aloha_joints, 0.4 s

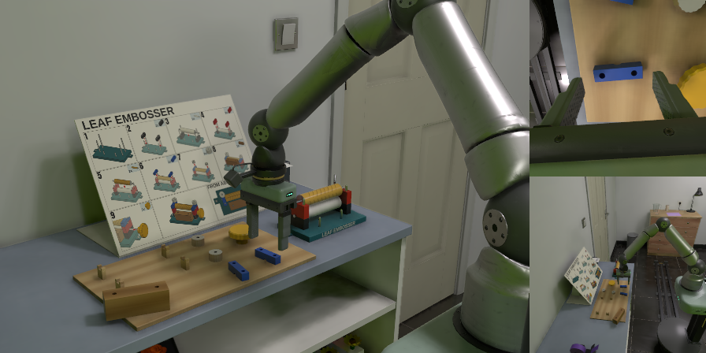R joints 24 41 32 104 -30 44 -70, 555 6 57, 0 0 -100, 100 7 0, 72. Torso joints 501. Base. Camera -312 778 576, 71 -63 -32, -66 -75 0
[0.412, 0.717, 0.564, 1.811, -0.529, 0.771, -1.213, 0.66, 0.501, 0.000, 0.000, 0.000]

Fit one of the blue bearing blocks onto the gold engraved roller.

[0.385, 0.770, 0.526, 1.815, -0.563, 0.714, -1.187, 0.66, 0.501, 0.000, 0.000, 0.000]
